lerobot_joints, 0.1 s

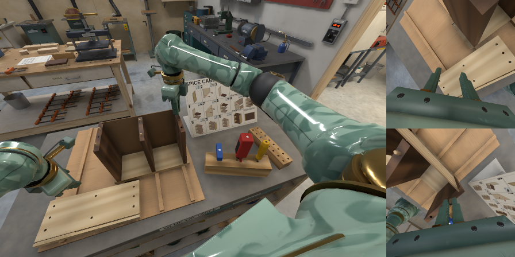R joints 81 33 -67 82 125 -132 47, 530 -213 1126, -1 -1 -100, 72 -69 0, 9. L joints 58 41 -63 113 83 -111 32, 484 184 1042, 39 0 -92, -84 -41 -35, 45. Torso joints 439. Base. Head -30 45. Camera 106 -41 1479, 61 -35 -71, -50 -87 0
{"right_j1.pos": 80.6, "right_j2.pos": 33.1, "right_j3.pos": -67.1, "right_j4.pos": 81.6, "right_j5.pos": 125.1, "right_j6.pos": -131.8, "right_j7.pos": 47.1, "right_grip.pos": 8, "left_j1.pos": 58.2, "left_j2.pos": 41.0, "left_j3.pos": -63.1, "left_j4.pos": 113.5, "left_j5.pos": 82.9, "left_j6.pos": -111.2, "left_j7.pos": 31.8, "left_grip.pos": 41, "t1.pos": 439.5, "forward.pos": 0.0, "left.pos": 0.0, "turn_left.pos": 0.0, "pan.pos": -30.1, "tilt.pos": 45.0}

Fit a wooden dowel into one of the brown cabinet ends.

{"right_j1.pos": 80.7, "right_j2.pos": 33.2, "right_j3.pos": -67.1, "right_j4.pos": 81.7, "right_j5.pos": 125.2, "right_j6.pos": -131.8, "right_j7.pos": 47.0, "right_grip.pos": 16, "left_j1.pos": 58.2, "left_j2.pos": 41.1, "left_j3.pos": -63.1, "left_j4.pos": 113.5, "left_j5.pos": 82.9, "left_j6.pos": -111.2, "left_j7.pos": 31.8, "left_grip.pos": 41, "t1.pos": 439.5, "forward.pos": 0.0, "left.pos": -0.1, "turn_left.pos": 0.0, "pan.pos": -29.9, "tilt.pos": 45.0}
